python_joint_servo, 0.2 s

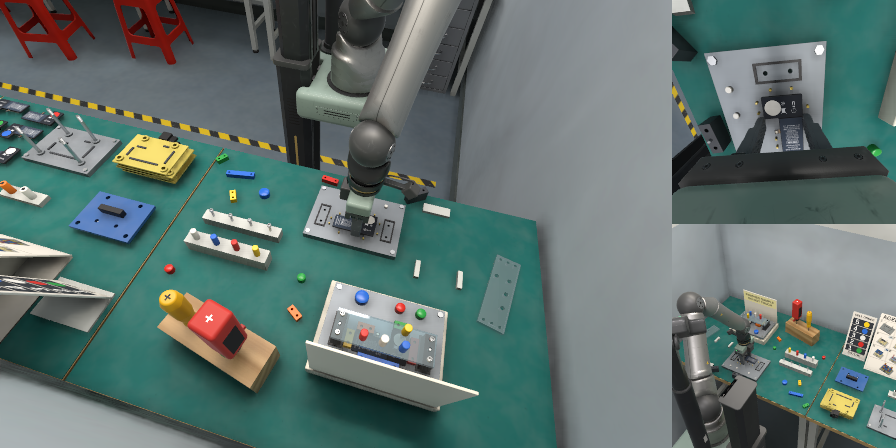R joints 46 39 -36 117 38 37 72, 152 -437 854, 0 0 -100, -1 -100 0, 53. Torso joints 520. Base. Camera 184 -849 1440, -11 55 -83, 97 26 4
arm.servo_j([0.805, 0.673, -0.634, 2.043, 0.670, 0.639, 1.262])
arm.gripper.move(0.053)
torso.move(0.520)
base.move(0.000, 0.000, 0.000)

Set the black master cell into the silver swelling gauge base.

arm.servo_j([0.813, 0.684, -0.622, 2.043, 0.681, 0.627, 1.253])
arm.gripper.move(0.043)
